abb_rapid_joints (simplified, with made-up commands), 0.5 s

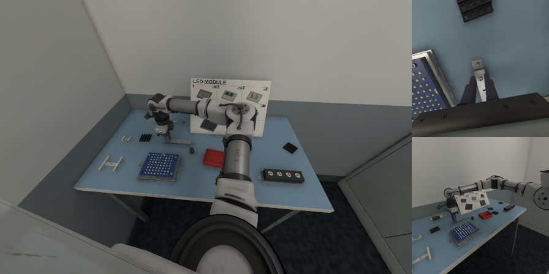R joints 3 97 -99 87 -83 82 -19, 673 369 31, 0 0 -100, 98 21 0, 18. Torso joints 586. Base. Camera 247 24 578, 66 20 -72, 29 -96 0
MoveAbsJ [2.6,96.8,-99.0,87.5,-82.8,81.5,-18.6], v10, fine, tool0;
g_MoveTo 18.3;
Set_torso [586.1];
Set_base [0.0,0.0,0.0];

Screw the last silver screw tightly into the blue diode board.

MoveAbsJ [2.6,97.0,-98.8,87.5,-82.6,81.7,-18.6], v10, fine, tool0;
g_MoveTo 5.1;
Set_base [-0.1,-0.1,0.0];
